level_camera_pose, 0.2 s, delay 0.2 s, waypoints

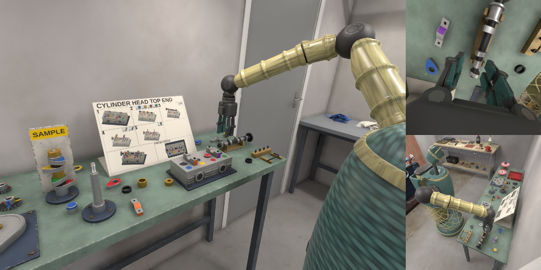R 132 356 1025, -1 100 -1, 61 0 -79, 44. Base. Camera 456, 2 35 94, 100 -5 0
R533589506499600499561500421044 B500500500

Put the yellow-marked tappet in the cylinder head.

R535590518499600500562500421044
